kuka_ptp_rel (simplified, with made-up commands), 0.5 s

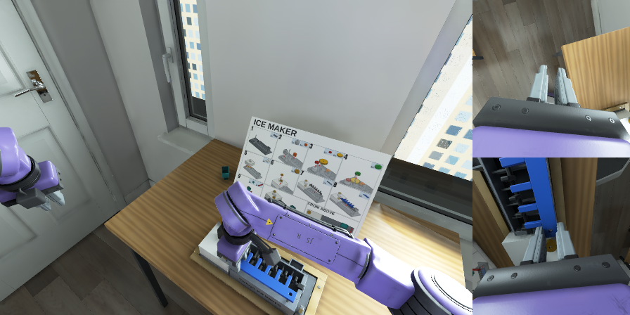R joints 73 -1 101 89 28 125 146, 390 120 92, 0 0 -100, -98 21 0, 21. L joints 134 121 78 129 10 146 -7, 310 552 229, 23 29 -93, 78 -63 0, 17. Torso joints 693. Base. Camera 131 30 640, 73 27 -63, 34 -94 0

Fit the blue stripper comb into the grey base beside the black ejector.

R: PTP_REL {A1 -3.38, A2 0.08, A3 -1.40, A4 -0.99, A5 -1.71, A6 -2.96, A7 1.21}
R: GRIP(0.0)
